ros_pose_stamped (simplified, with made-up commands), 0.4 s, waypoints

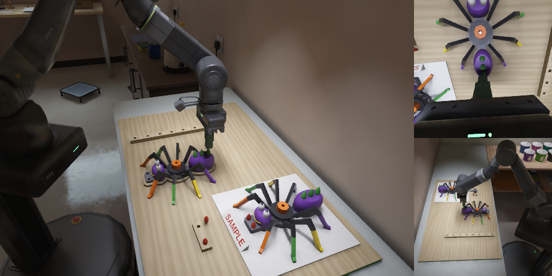R 600 111 907, 0 0 -100, -51 86 0, 0. Base. Camera 708 -548 1399, -14 81 -57, 98 19 2
pose: {position: {x: 0.6000, y: 0.1113, z: 0.9074}, orientation: {x: 0.266, y: -0.964, z: 0.001, w: 0.002}}
gripper: {position: 0.0000}
base: {forward: 0.0000, left: 0.0000, turn_left: 0.000}

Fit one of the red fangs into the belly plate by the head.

pose: {position: {x: 0.6213, y: -0.0243, z: 0.9083}, orientation: {x: 0.364, y: -0.931, z: 0.000, w: 0.001}}
gripper: {position: 0.0250}
base: {forward: -0.0003, left: 0.0001, turn_left: 0.000}
